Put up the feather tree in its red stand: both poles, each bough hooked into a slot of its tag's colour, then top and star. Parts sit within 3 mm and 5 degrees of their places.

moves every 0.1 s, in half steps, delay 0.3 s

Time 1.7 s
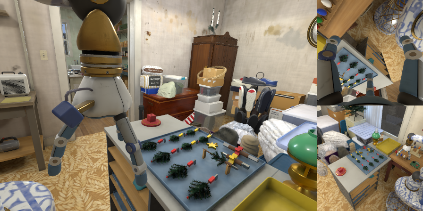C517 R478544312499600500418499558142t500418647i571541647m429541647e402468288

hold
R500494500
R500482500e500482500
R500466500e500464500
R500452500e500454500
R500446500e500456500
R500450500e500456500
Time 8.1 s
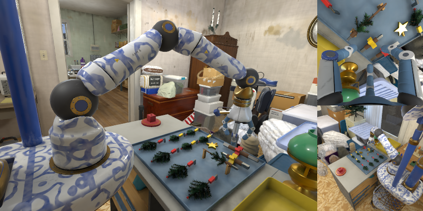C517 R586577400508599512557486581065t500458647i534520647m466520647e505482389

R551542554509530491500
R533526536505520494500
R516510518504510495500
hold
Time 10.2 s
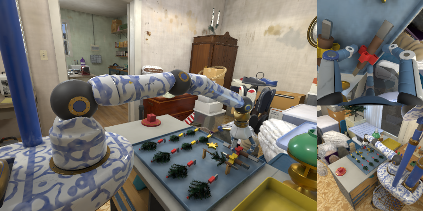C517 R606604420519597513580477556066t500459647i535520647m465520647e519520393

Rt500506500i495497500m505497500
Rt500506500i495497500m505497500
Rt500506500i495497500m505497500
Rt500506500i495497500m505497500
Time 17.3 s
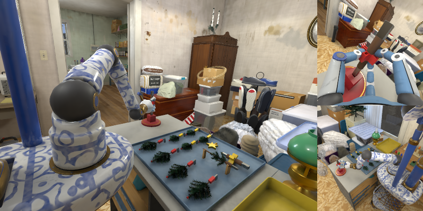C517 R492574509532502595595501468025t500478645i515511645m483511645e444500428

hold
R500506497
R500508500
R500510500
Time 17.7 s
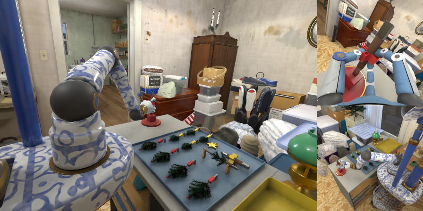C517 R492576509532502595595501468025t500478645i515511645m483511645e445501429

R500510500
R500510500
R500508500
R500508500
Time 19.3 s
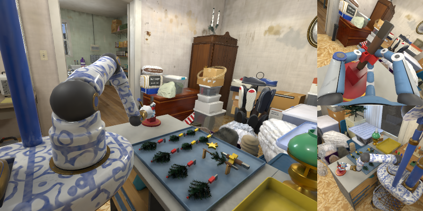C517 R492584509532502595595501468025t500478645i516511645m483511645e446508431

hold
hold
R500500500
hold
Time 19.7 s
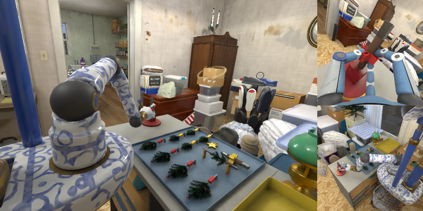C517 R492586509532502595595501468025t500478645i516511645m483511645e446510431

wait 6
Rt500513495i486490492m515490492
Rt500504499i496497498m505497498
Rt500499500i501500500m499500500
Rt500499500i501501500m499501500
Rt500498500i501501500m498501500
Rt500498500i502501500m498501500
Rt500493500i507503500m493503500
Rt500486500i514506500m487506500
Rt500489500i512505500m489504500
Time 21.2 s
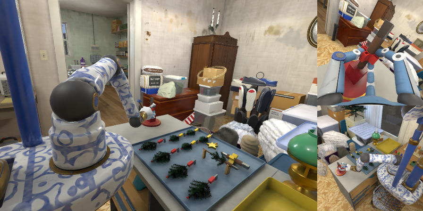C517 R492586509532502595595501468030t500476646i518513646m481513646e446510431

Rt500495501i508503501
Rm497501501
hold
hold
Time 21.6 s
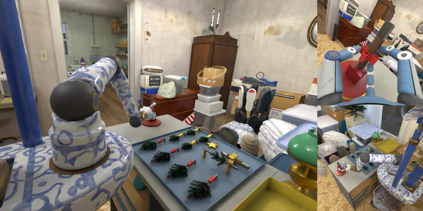C517 R492586509532502595595501468054t500464646i530518646m470518646e446510431

hold
R496500488t500497500i502501500m498501500
R492500471t500493500i506503500m494503500
R490500451498504504500
R495498435496506508500t500499500i501500500m499501500
R519494423491516519500t500500499i500500499m500500499e502452486
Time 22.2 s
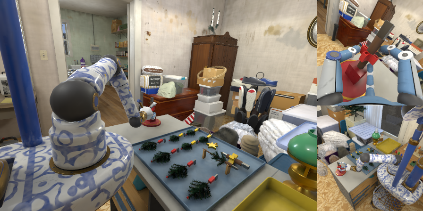C517 R492586508532502595595501468057t500464647i532518647m468518647e446510431

R546492416486528532500i499500500m501500500
R571490413481538546500
R585490412479544554500e551398451
R595490413481548556500e554402442
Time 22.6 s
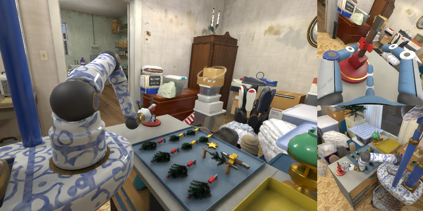C517 R492586496536507593593506463065t500460647i535520647m465520647e446504429

R595492413483550556500e557412435
R598494413487552554500
R600494416488550553500
R601496418489550550500
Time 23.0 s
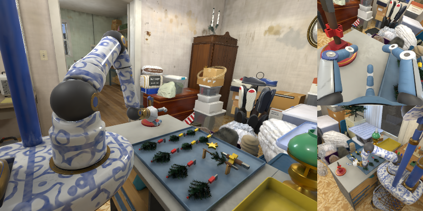C517 R508585477554535577572529437066t500459646i535521647m465521647e455485420

R603498417489548547500
R601502418488548545500
R601504418488546545500
R600506416490546544500
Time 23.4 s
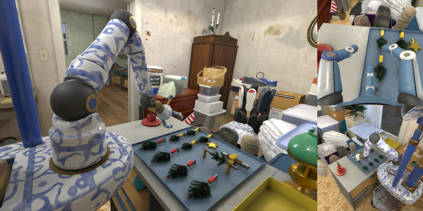C517 R529584459559562552531543415066t500459646i535521647m465521647e468471406

R599506415490546544500
R596508414490546544500e561528489
R596510414490546544500
R597512412491548543500
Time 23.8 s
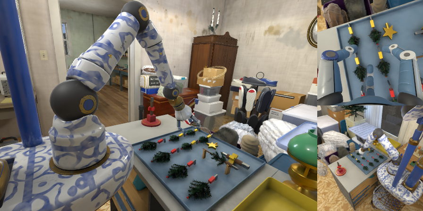C517 R550586441549583528487539409066t500459646i535521647m465521647e481468397

R595512410493546542500
R593512409493546539500
R585512412493544535500
R566512434494534526500
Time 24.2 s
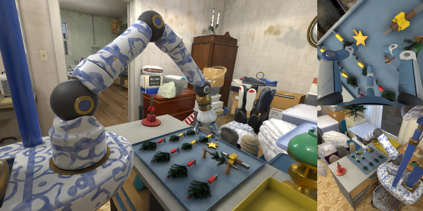C517 R567588425529595511452525416066t500459646i535521647m465521647e495476395

R545508456496522515500
R521504478499510506500
hold
hold
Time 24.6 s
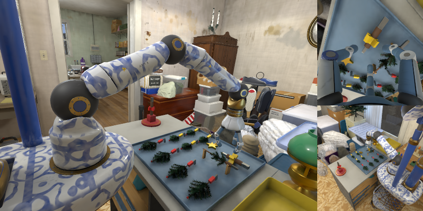C517 R586591405502600501421502438066t500459646i535521647m465521647e513494389

hold
R501498502500500500500
hold
R500502500
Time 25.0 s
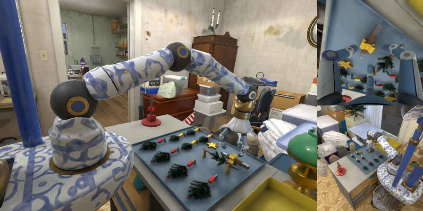C517 R589591402500600500419500442066t500459646i535521647m465521647e516498388

R500510500
R501522502
R502534503
R502544503
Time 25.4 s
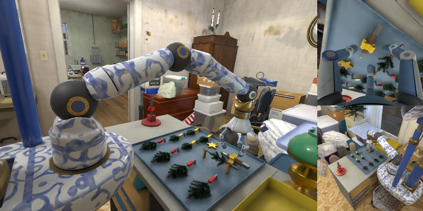C517 R589591402500600500419500442066t500459646i535521647m465521647e516498388

R501546502
R500542500
R500530500
R500518500
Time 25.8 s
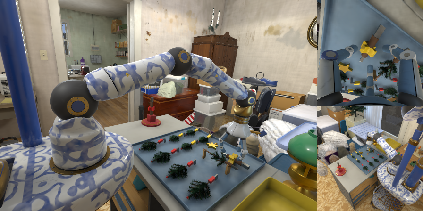C517 R590598403499600500419499442066t500459646i535521647m465521647e517503388

hold
hold
Rt500502501i498498500m503498500
Rt500504501i496497500m505497500
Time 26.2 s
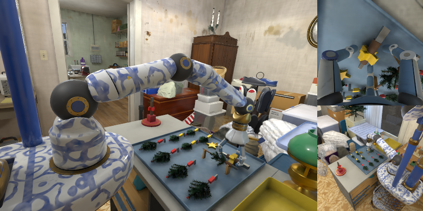C517 R590605403499600500419499442066t500459646i535521647m465521647e519507388

Rt500504500i496497500
Rt500505500i495497500m505497500
Rt500506500i495498500m505497500
Ri495498500m505497500
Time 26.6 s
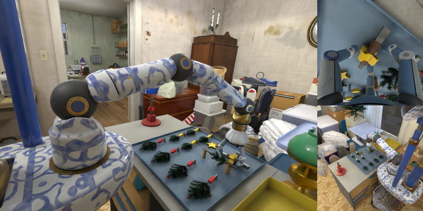C517 R590605403500600500419500442060t500462647i533519647m468519647e519507388

Rt500505500i495497500m505497500
Rt500505500i496497500m505497500
Rt500505500i496497500m505497500
Rt500505500i496497500m505497500
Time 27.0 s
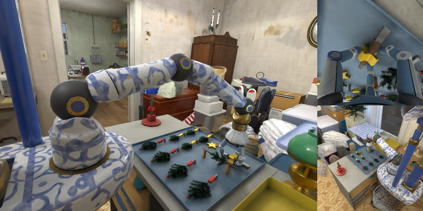C517 R590605403500600500419500442047t500468647i528516647m473516647e519507388

Rt500505500i495498500m505497500
Rt500500499i495497500m505497500
Rt500499500i495497500m500499500
Ri495496500
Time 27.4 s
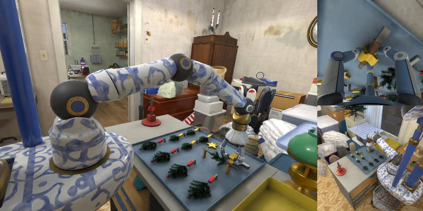C517 R590605403500600500419500442036t500473647i523513647m479513647e519507388

Ri495496499
Ri495496499
Ri497498499
Rt500509497i491494496m511494496
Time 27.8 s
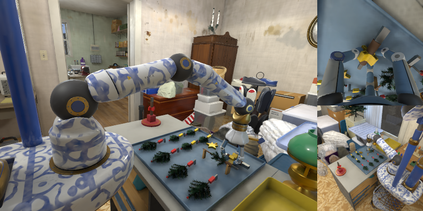C517 R590605403500600500419500442032t500472647i519511647m480512647e519507388

Rt500517493i483489490m519489490
Rt500522490i478485485m524486485
Rt500520491m518487488
hold
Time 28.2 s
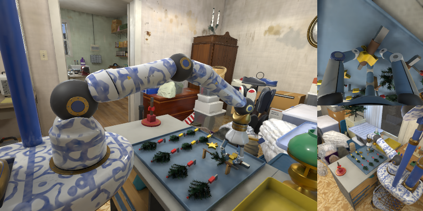C517 R590605403500600500419500442029t500473647i515510647m481511647e519507388

R500496500t500518492i482484486
R500484500m516486488
R500464500
R500438500
R500420500i483483486m516485488
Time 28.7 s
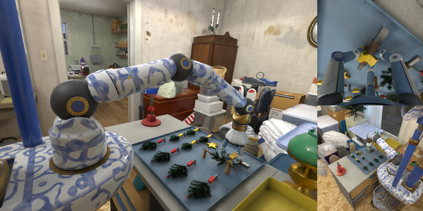C517 R590605403500600500419500442022t500476645i512510646m486510645e519507388

R500428500
R500450500
R500476500
Ri484482486m515484489
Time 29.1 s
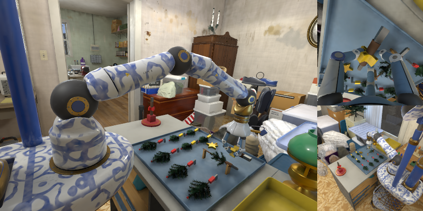C517 R590594403500600500419500442022t500475646i512510645m486510645e516500388

hold
hold
R488494514498496494500
R473486534495488486500
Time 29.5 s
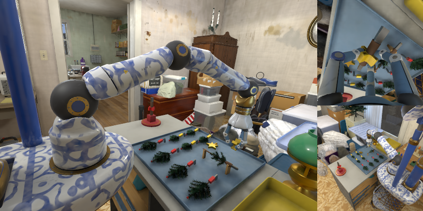C517 R590587403500600500419500442022t500475646i512509645m486510645e515497387

R449474563492476471500
R432468583488464459500i485482487m514485490
R418462592488454449500
R417460594491446445500
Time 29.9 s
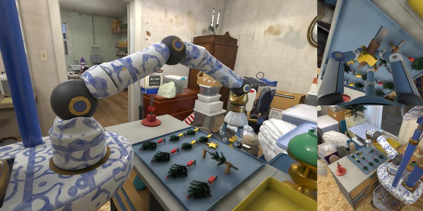C517 R586585407507600498422504437022t500475646i512509645m486510645e511493390

R418458592496440446500
R421458593498436450500m513484490
R421460593501436453500
R421462593504436458500
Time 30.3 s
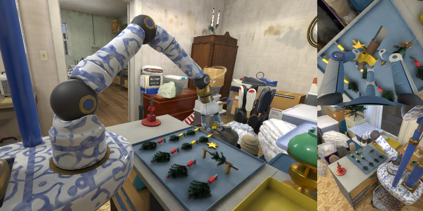C517 R571578426542591500453522414022t500475646i512509645m486510645e486476402

R419466590508436463500t500519492i486481487m512484490e441478493
R418468585510436466500e459482490
R415470585512434469500e477484489
R416474582515434472500e496490488
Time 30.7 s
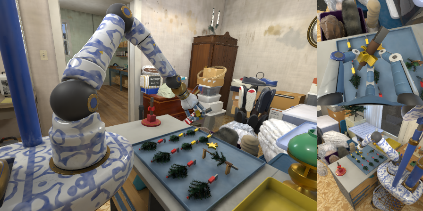C517 R555569446564572527505531405022t500475646i512509645m486509645e465468404

R414474583519434474500e511496492
R416474582523432477500i487481488m511485491e522504499
R419472582525430480500e531514510
R422472583528426480500e538526519
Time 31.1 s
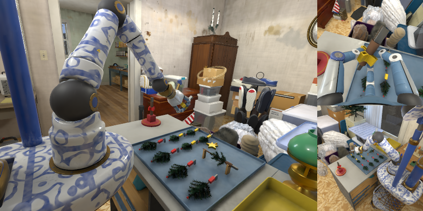C517 R537563465557554562554532422022t500475646i512509645m486509645e458465403

R425468585532424480500e545540529
R431466586535424480500e551552537
R436466582535424480500e555564542
R441468576537424479500i488480488m510484492e554576545
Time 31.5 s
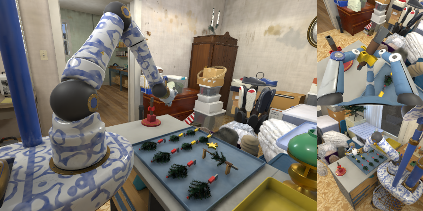C517 R518556483524533591589530466022t500475646i512509645m486509645e463467404

R446476565537430479500e551584544
R453484555535438480500
R468492538526454484500
R483496522517470490500
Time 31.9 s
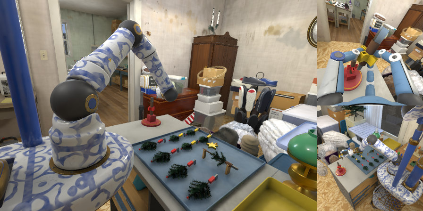C517 R503548501475509596596517523022t500474646i512508645m486509645e472479412

R494498509511486495500
hold
R503498500t500520491i488481488m509484491
R503498500500500500500
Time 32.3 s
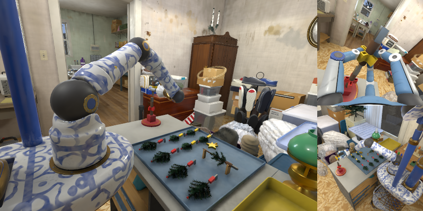C517 R495546507448498585585502552022t500474646i512508645m486508645e479492418

hold
hold
R498502504
R496504508i489482489m508484492
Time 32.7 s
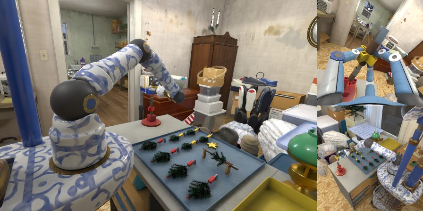C517 R496546507447498585585501553022t500474646i512508645m486508645e480494418

R495510513497500500500
R493514515
R494512512
R497508510500502500500
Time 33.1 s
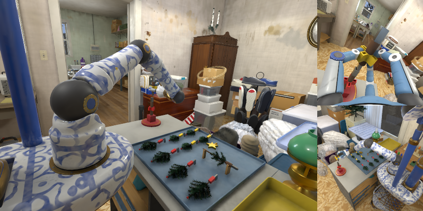C517 R495547509447498585585501553022t500474646i512508645m485508645e480495419

hold
R498500501
hold
hold
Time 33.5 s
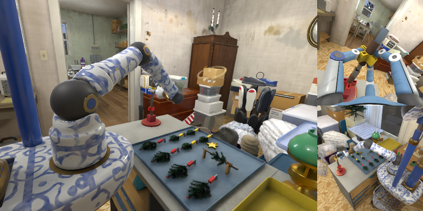C517 R494549511448499585585501552022t500474646i512508645m485508645e480497420

Rt500520492i481488486m520489487
R502500499
R500502500
R498504501
R500504503
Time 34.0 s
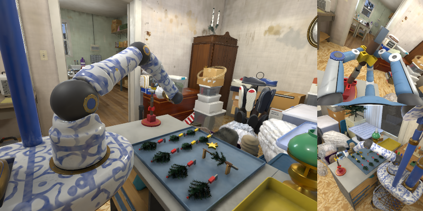C517 R494549511448499585585501552022t500474646i512508645m486508645e480496420

R500506503
R500506503
R500506500
R502508499
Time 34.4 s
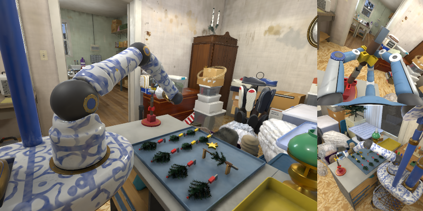C517 R494550512448499585585501552022t500475646i512509645m486510645e480497420

R502510499497500500500
R500500500500500500500
hold
hold
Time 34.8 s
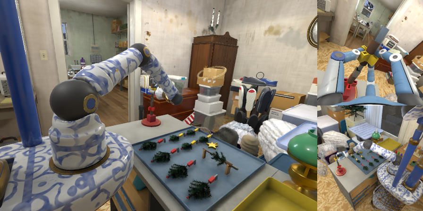C517 R494551512448498585585501552022t500475645i513509646m487510645e480498420

hold
hold
R500498500
R500496500
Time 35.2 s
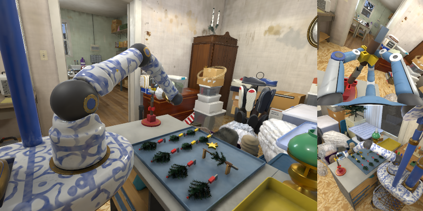C517 R494551512448498585585501552022t500476645i513509646m488511645e480498420

R502494499500500503500
R503494498499502506500
R502496496500502507500
R500500497499502506500
hold
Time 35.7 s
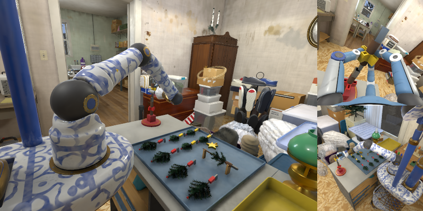C517 R494550512448498585585502552022t500476645i513510645m487511645e480498420

hold
hold
hold
hold
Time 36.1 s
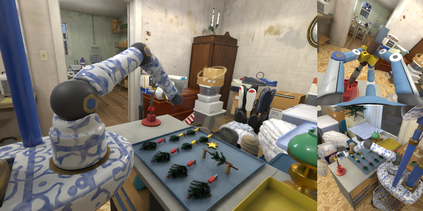C517 R494550511449497586586505551022t500476645i513510645m487511645e480497420

R499498498499498498500
R498496497498498497500
R498496497
hold
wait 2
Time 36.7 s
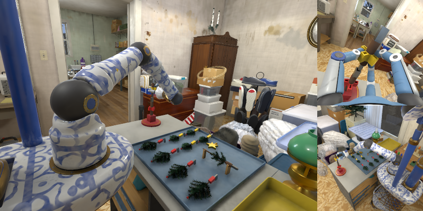C517 R494550511448498586585505552022t500476645i513510645m487511645e480497420

hold
R500500500
R498504501
R498504501
R500504503
R500506503
R498506501
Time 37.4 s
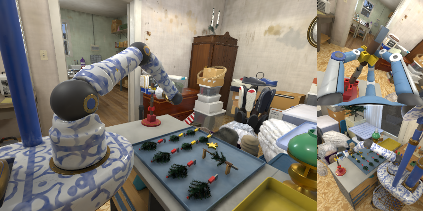C517 R494550511448498586585505552022t500476645i513510645m487511645e480497420

R500506500
R500506497
R500508497499498498500
R500510500
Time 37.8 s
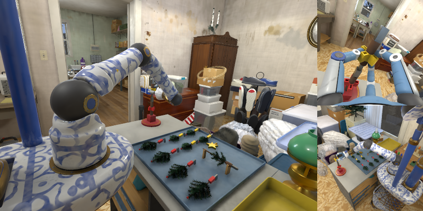C517 R493552512448498586585505552022t500476645i513510645m487511645e480498420

R500510500
R500510500
R499510498
R500512500
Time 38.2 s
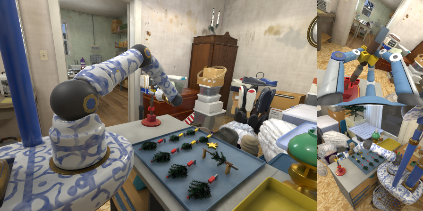C517 R494554511447499585585504552022t500476645i513510645m487511645e481499420

R500512500
R500510500
R499510498
R499508498
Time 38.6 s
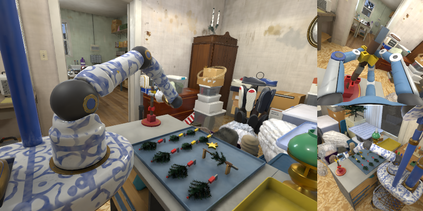C517 R494556511447499585585504552022t500476645i513510645m487511645e481500421

hold
hold
Rt500509497i489493494m509493495
Rt500499500i499500500m501500500
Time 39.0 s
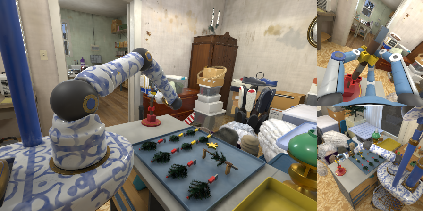C517 R493558511447499585585504552022t500476645i513510646m488511645e482502421

Ri501500500m499500500
Rt500498500i502500500m498500500
Rt500498500i502501500m497501500
Rt500498500i503501500m497501500
Rt500491500i513506500m486506500
